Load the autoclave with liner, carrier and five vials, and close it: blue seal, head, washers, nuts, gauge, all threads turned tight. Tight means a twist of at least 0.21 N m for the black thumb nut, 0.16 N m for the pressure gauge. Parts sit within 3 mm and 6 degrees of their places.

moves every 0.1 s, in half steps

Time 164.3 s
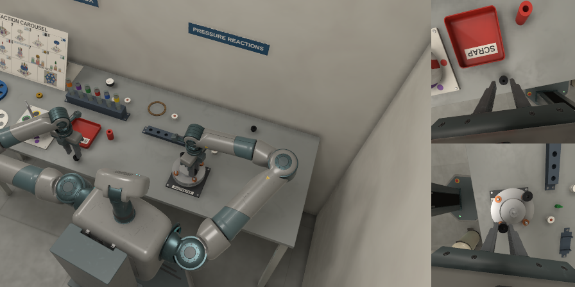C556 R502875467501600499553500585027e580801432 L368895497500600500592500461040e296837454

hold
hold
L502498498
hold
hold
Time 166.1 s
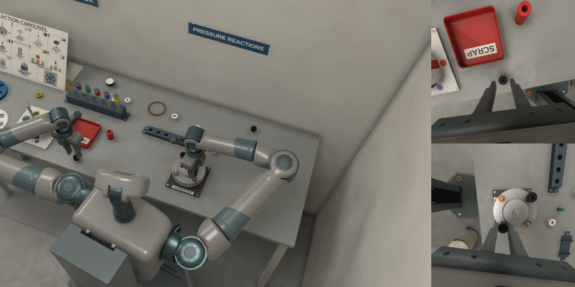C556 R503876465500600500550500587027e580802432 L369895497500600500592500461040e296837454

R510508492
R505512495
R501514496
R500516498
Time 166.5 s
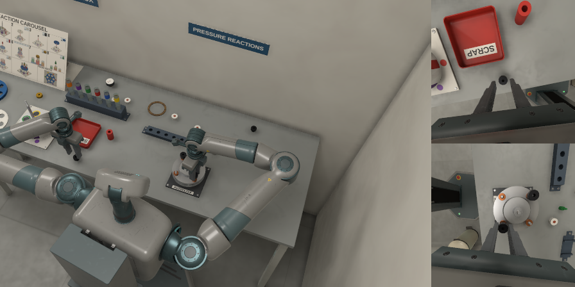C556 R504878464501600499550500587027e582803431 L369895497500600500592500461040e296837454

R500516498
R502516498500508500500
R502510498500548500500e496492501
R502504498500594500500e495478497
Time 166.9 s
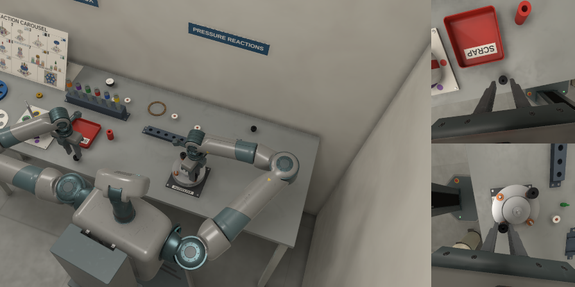C556 R504880464500600499561500579027e581805432 L369895497500600500592500461040e296837454

R502504498500628500500
R502504498500644500500e493472495
R502504498498648500500
R502504498498650500500e492470493
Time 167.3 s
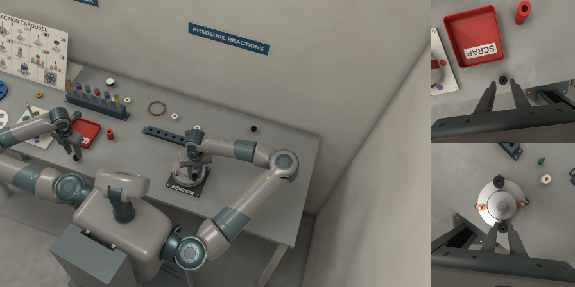C556 R504880464500600499598500521027e580799431 L369895497500600500592500461040e296837454

R502504498498648500500
R502504498500648500500e490468494
R502504498500648500500
R502504498500650500500e490464492
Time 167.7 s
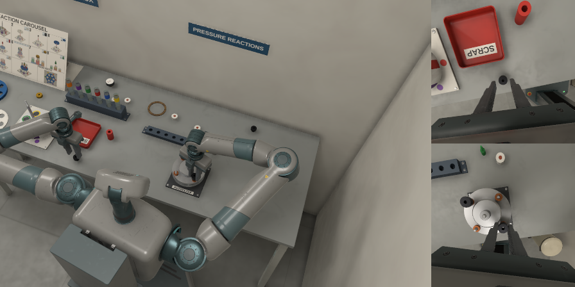C556 R504880464500600499574500432027e579794429 L369895497500600500592500461040e296837454

R502504498500650502500
R502504498500650502500e484464493
R502504498500650500500
R502504498500650500500e480458494
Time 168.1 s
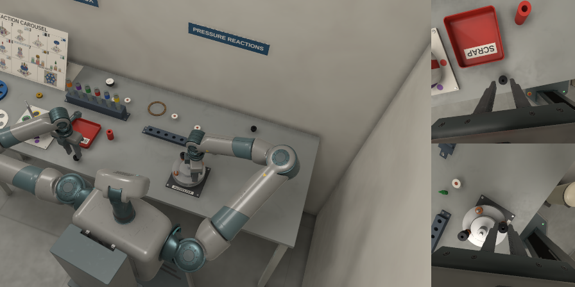C556 R504880464499600500497500400027e577788428 L369895497500600500592500461040e296837454

R502504498500648500500
R500504498500648500500e476456495
R500504498500648500500
R500504498500650500500e469452497
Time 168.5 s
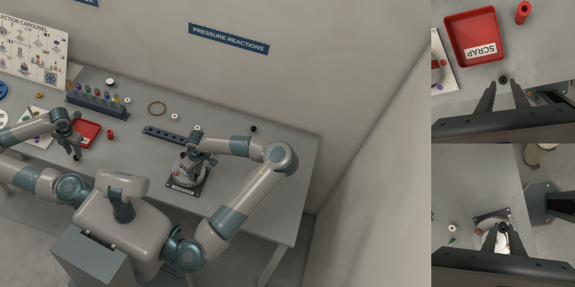C556 R504880464500600501423500437027e574780427 L369895497500600500592500461040e296837454

R500504498500650500500
R500504498500652500500e460448496
R500504498500654502500
R500504498500656502500e454446494
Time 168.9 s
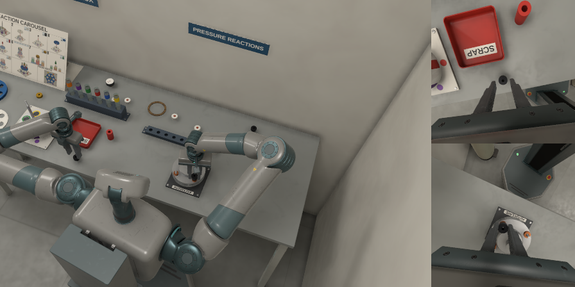C556 R504880464500600501402500519027e568772425 L369895497500600500592500461040e296837454

R500504498500656500500
R502504498500656500500
R502504498500656500500e438442495
R502504498500658500500
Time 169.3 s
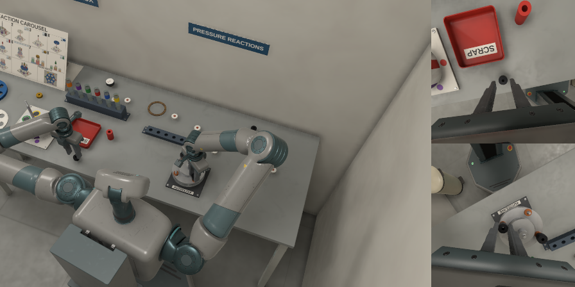C556 R504880464501600501453500588027e560763424 L369895497500600500592500461040e296837454

R502504498500646500500
R502504498500602500500
R502504498500554500500
hold
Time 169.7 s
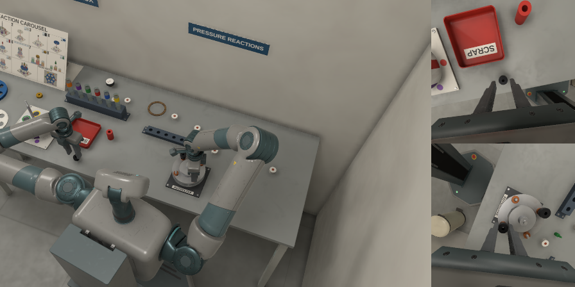C556 R504880464501600500507500600027e551755423 L369895497500600500592500461040e296837454

hold
hold
R502504498500494500510
R502504498500452500500
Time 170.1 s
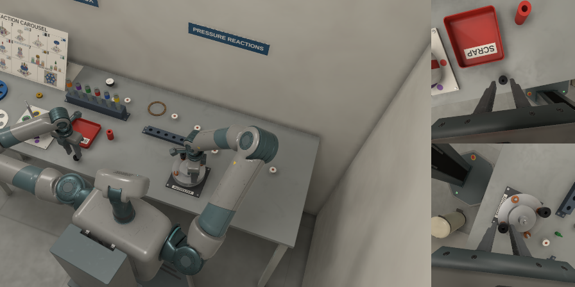C556 R504881464501600500506500600037e551755423 L369895497500600500592500461040e296837455

R502502498500404500500
R502498498500366500500e561552509
R502498498500352500500 L502498498
R502498498502348500500
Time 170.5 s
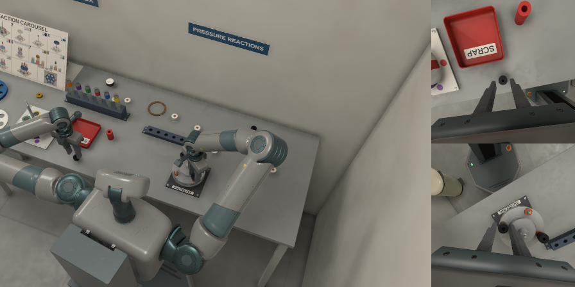C556 R504881464501600500446500584037e559763424 L369895497500600500592500461040e296837454

R500500498502346500500e554560511
R500500498500346502500
R500500498500346500500e543556511
R502498498500348500500
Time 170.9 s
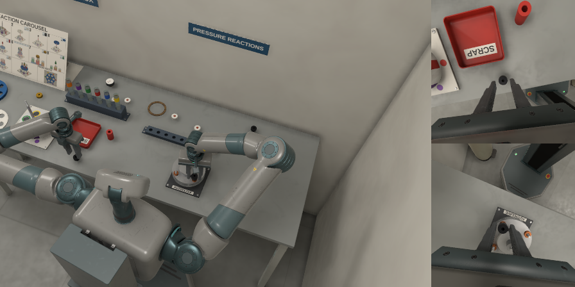C556 R504881464500600501400500499037e568773426 L369895497500600500592500461040e296837454

R502498498502348500500e535550509
R502498498500350500500
R500500498500350500500e527548510
R500500498500352500500
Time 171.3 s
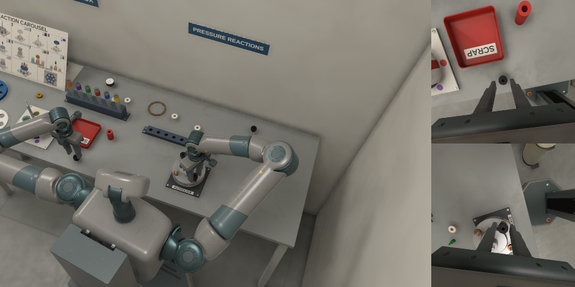C556 R504881464500600500436500423037e574781427 L369895497500600500592500461040e296837454

R500500498500354500500e521544510
R502498498500354500500
R502498498500354500500e518540508
R502500498500354500500
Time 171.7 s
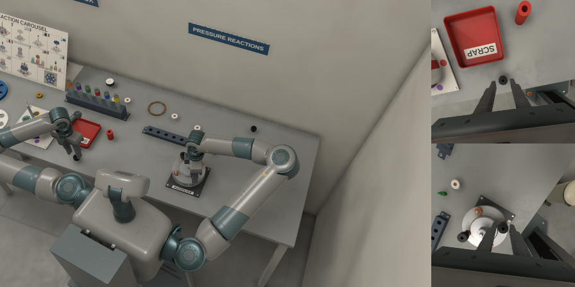C556 R504881464499600500516500401037e577788428 L369895497500600500592500461040e296837454

R501500496500354500500e510536510
R501500496500354500500
R502498498500354500500e510534508
R500498498500354500500
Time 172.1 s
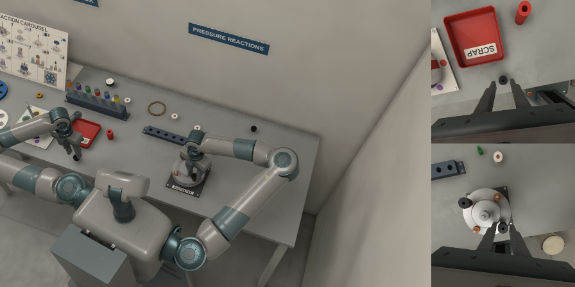C556 R504881464500600499585500447037e579795430 L369895497500600500592500461040e296837454

R502498498502354500500e506532509
R502500498502354500500
R502500498500354500500e508528507
R502500498500354500500
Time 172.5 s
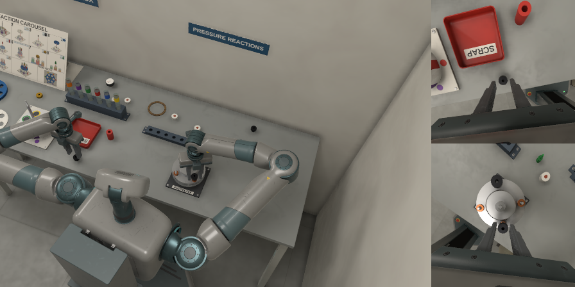C556 R504881464500600499596500528037e581800431 L369895497500600500592500461040e296837454

R502498498500354500500
R502498498502382500500e503524505
R502498498500468500500
R500500498500558500473
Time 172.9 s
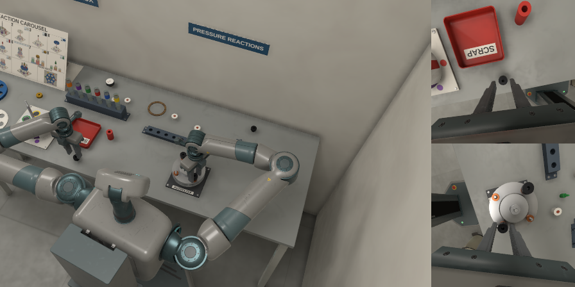C556 R504881464501600499567500575037e582804432 L369895497500600500592500461040e296837454

R499500496500622500500e491474498
R500500498500644500500
R500500498500652500500e490464494
R502500498500652500500
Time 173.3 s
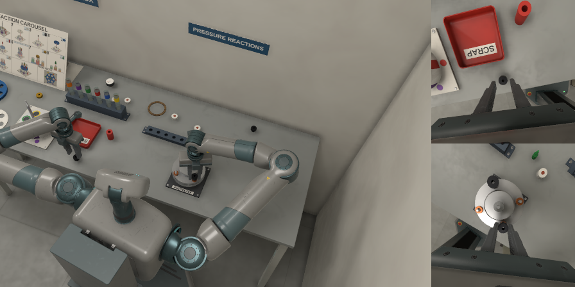C556 R504881464500600499600500499027e581800431 L369895497500600500592500461040e296837454

R502500498500652500500e489466494
R502500498500652500500
R502500498500652500500e488462492
R502500498498652500500
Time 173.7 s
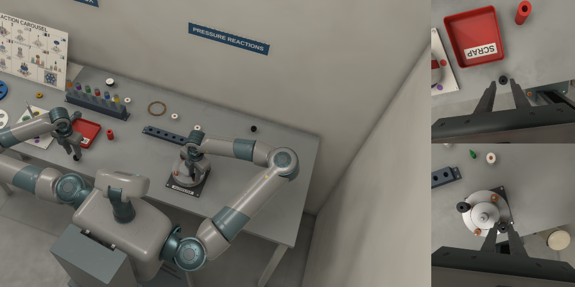C556 R504881464500600500563500422027e579794429 L369895497500600500592500461040e296837454

R502500498498650500500e486460493
R502500498498650500500
R502500498500650500500
R502500498500652500500e480458494
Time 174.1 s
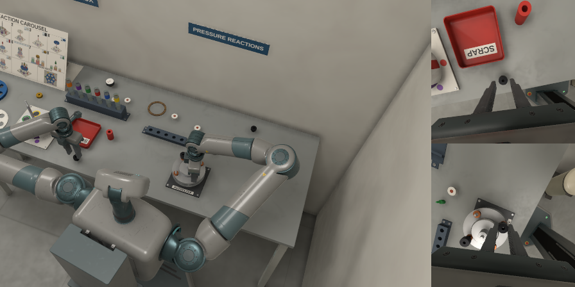C556 R504881464499600500481500402027e577788428 L369895497500600500592500461040e296837454

R502500498500652500500
R502500498498652500500e474452493
R502500498498652500500
R502500498500652500500
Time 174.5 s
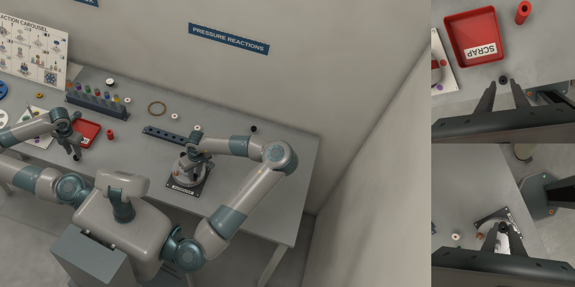C556 R504881464500600501412500453027e573780427 L369895497500600500592500461040e296837454

R501500496500652500500e466450495
R501500496500650500500
R501500496498650500500e457446493
R501500496498650500500
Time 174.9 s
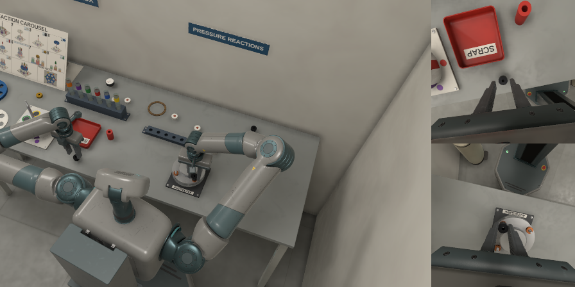C556 R504881465500600501407500537027e567771426 L369895497500600500592500461040e296837454

R501500496500652500500
R501500496500652500500
R499500496500652500500e438442495
R499500496500652500500
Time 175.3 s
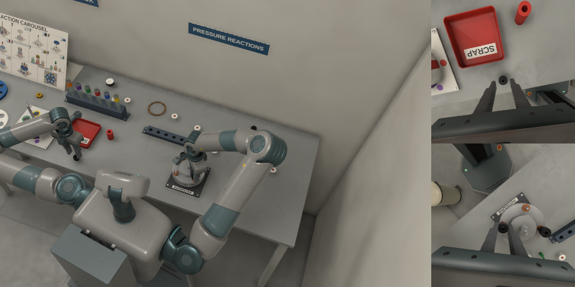C556 R504881464501600501469500595027e559762424 L369895497500600500592500461040e296837454

R499500496500652500500
R499500496500636500500
R499500496500592500500
R500500498500546500500
